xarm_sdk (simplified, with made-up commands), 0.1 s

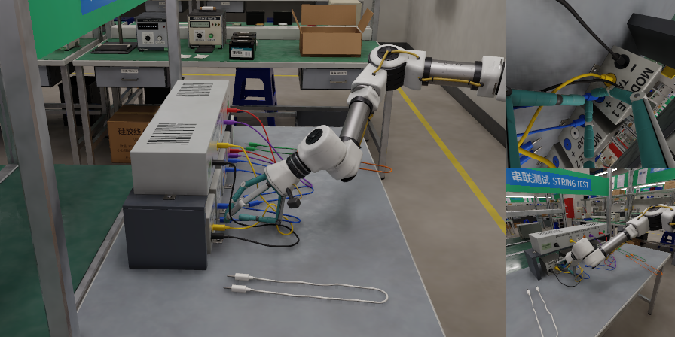R 846 -24 818, 76 -1 -65, 65 0 76, 11, tips 0 -16 168, 10 1 197, -9 1 197. Base. Camera 736 1152 1460, 4 -92 -40, -100 -4 0
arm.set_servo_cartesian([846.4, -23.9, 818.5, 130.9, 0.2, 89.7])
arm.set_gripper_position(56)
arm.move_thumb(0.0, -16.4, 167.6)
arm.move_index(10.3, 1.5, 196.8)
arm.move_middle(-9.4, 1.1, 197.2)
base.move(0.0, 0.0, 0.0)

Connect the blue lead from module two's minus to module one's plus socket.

arm.set_servo_cartesian([850.3, -24.3, 818.1, 130.8, 0.2, 89.7])
arm.set_gripper_position(0)
arm.move_thumb(0.0, -16.2, 167.8)
arm.move_index(-1.5, 1.0, 193.4)
arm.move_middle(3.1, 0.1, 192.8)
base.move(0.1, 0.0, 0.0)
